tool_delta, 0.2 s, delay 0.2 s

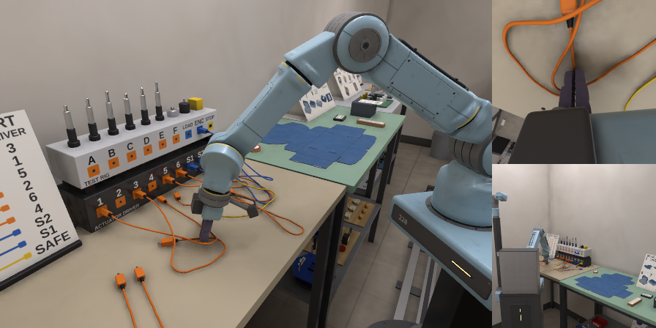R -90 440 586, -25 97 -7, -24 0 97, 2. Base. Camera 1325, 0 41 91, 100 -1 0

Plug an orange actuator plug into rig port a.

R436522480506500476498 B500500500
